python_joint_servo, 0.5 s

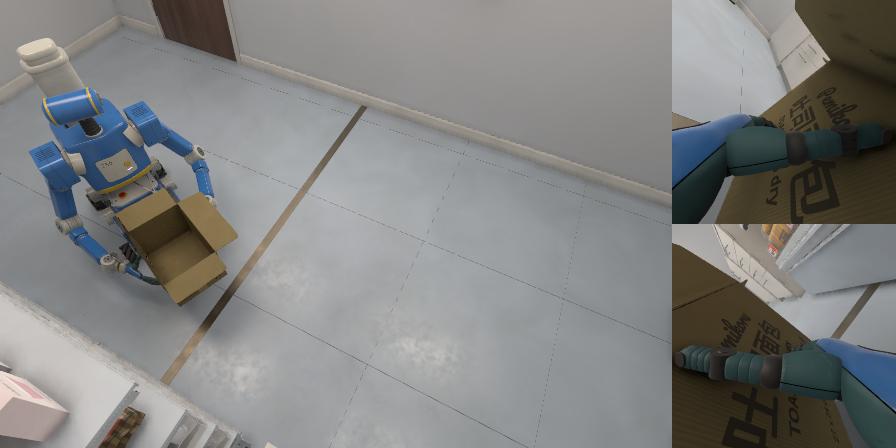R joints 0 23 -13 91 96 -30 24, 558 -121 250, 21 98 -4, 94 -22 -28, 96, tips 105 -1 82, 25 130 111, 5 139 114. L joints 1 30 -22 93 103 -19 24, 553 113 251, 25 -97 -4, -93 -25 28, 96, tips 105 1 83, 24 -126 113, 5 -137 116. Torso joints 42. Base. Camera 1823 -41 1959, -42 37 -83, 65 76 0
right.servo_j([0.007, 0.399, -0.223, 1.580, 1.683, -0.524, 0.411])
right.gripper.move(0.096)
right.move_thumb(0.105, -0.001, 0.082)
right.move_index(0.025, 0.130, 0.111)
right.move_middle(0.005, 0.139, 0.114)
left.servo_j([0.020, 0.522, -0.385, 1.626, 1.801, -0.324, 0.414])
left.gripper.move(0.096)
left.move_thumb(0.105, 0.001, 0.083)
left.move_index(0.024, -0.126, 0.113)
left.move_middle(0.005, -0.137, 0.116)
torso.move(0.042)
base.move(0.000, 0.000, 0.000)

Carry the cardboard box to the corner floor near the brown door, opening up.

right.servo_j([0.016, 0.406, -0.245, 1.589, 1.655, -0.520, 0.426])
right.move_thumb(0.100, -0.005, 0.087)
right.move_middle(0.005, 0.134, 0.117)
left.servo_j([0.037, 0.537, -0.414, 1.632, 1.773, -0.314, 0.439])
left.move_thumb(0.100, 0.004, 0.088)
left.move_index(0.024, -0.123, 0.115)
left.move_middle(0.004, -0.133, 0.118)
base.move(0.137, 0.076, 0.076)
